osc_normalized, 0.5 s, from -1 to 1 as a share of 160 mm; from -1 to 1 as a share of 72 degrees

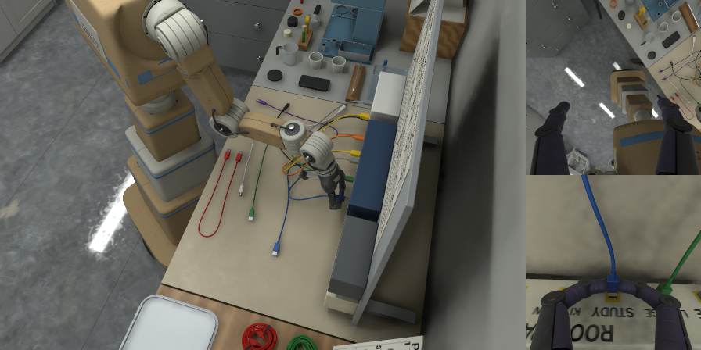R 266 -643 39, 25 -29 -92, 78 62 2, 10, tips 0 -14 129, 0 12 130. L 358 197 556, 0 0 -100, 0 -100 0, 126, tips 0 75 146, 0 -74 147. Base. Camera -298 -1099 1177, 31 48 -82, 82 -57 -3

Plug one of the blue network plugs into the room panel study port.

[0.039, -0.048, 0.003, 0.000, 0.000, 0.000, 1.00, 0.000, 0.020, -0.012, 0.000, -0.035, -0.025, -0.001, 0.002, -0.001, 0.000, 0.000, 0.000, -1.00, 0.000, 0.000, 0.000, 0.000, 0.000, 0.000, 0.000, 0.000, 0.000]
